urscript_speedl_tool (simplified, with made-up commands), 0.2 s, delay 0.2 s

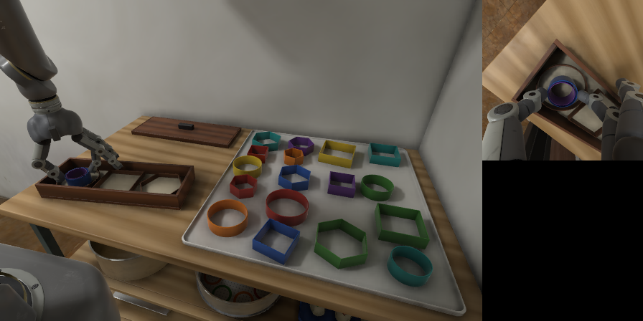R -455 408 607, 2 100 1, 87 -2 49, 55, tips 0 -41 176, 30 103 172, 0 38 178, -30 103 172. Base. Camera 458, -1 53 85, 100 2 0

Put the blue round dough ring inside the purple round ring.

speedl(in_tool([0.000, 0.000, 0.000, 0.00, 0.00, 0.00]), a=5)
rq_move(148)
set_thumb([0.000, -0.006, 0.000])
set_index([0.000, 0.026, -0.015])
set_middle([0.000, 0.006, 0.000])
set_ring([0.000, 0.026, -0.015])
set_base([0.000, 0.000, 0.00])
